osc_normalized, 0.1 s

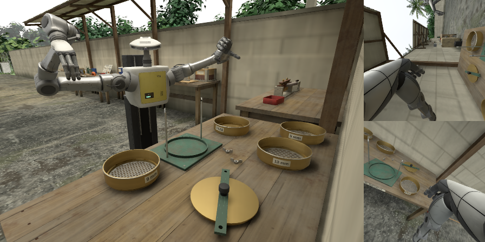R 397 -545 351, 0 0 -100, 100 0 0, 104, tips 9 -10 133, 25 112 135, 7 113 135, -11 113 131. L 658 163 431, 87 -25 -43, 3 89 -45, 104, tips 9 10 133, 25 -112 135, 6 -113 135, -11 -113 131. Base. Camera 1340 -701 424, -75 58 -32, 62 78 -2

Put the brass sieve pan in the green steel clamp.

[0.000, 0.000, 0.000, 0.000, 0.000, 0.000, -1.00, 0.000, 0.000, 0.000, 0.000, 0.000, 0.000, 0.000, 0.000, 0.000, 0.000, 0.000, 0.000, -0.063, 0.073, -0.138, -0.109, 0.241, 0.099, -1.00, 0.000, 0.000, 0.000, 0.000, 0.000, 0.000, 0.000, 0.000, 0.000, 0.000, 0.000, 0.000, 0.000, 0.000, 0.000]
